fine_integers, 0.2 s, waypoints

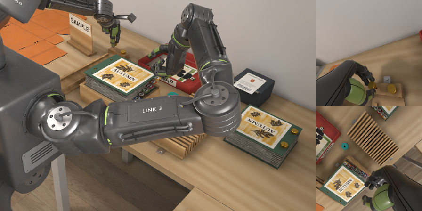R 433 -157 1021, -6 89 -46, 3 -46 -89, 21, tips 15 29 124, 24 64 125, 6 65 125, -10 40 66, -21 39 60. L 692 223 835, 6 3 -100, -87 -49 -7, 13, tips 14 -33 124, 24 -61 125, 6 -61 124, -10 -43 56, -22 -42 51. Base. Camera -381 -716 1632, 66 43 -62, 59 -80 7
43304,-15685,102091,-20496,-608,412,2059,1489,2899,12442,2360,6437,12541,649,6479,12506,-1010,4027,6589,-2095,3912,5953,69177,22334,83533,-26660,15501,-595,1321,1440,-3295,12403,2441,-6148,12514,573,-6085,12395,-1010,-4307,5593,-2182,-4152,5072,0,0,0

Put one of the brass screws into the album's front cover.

43270,-15694,102087,-20586,-530,376,2046,1489,2884,12429,2388,6393,12482,637,6571,12488,-1025,3922,6482,-2060,3909,5965,66947,21991,89222,-27798,13913,-374,19,1561,-4394,12097,2270,-5534,12372,569,-5812,12293,-1019,-4347,5569,-2143,-4152,5066,76,-9,0
